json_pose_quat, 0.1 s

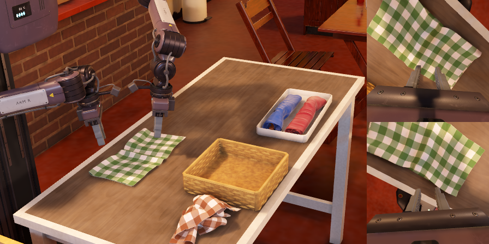R 289 52 75, 15 6 -99, 57 -82 4, 31. L 422 164 76, -11 -12 -99, -57 82 -4, 32. Base. Camera 1331 -1138 905, -47 76 -45, 86 50 -6
{"right": {"position": [0.289, 0.052, 0.075], "rotation": [0.007, -0.951, -0.298, -0.082], "gripper": 0.031}, "left": {"position": [0.422, 0.164, 0.076], "rotation": [0.068, 0.295, -0.952, 0.042], "gripper": 0.032}, "base": [0.000, 0.000, 0.000]}

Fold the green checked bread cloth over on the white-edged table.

{"right": {"position": [0.280, 0.036, 0.079], "rotation": [0.009, -0.926, -0.368, -0.083]}, "left": {"position": [0.417, 0.178, 0.079], "rotation": [0.063, 0.364, -0.928, 0.051]}}
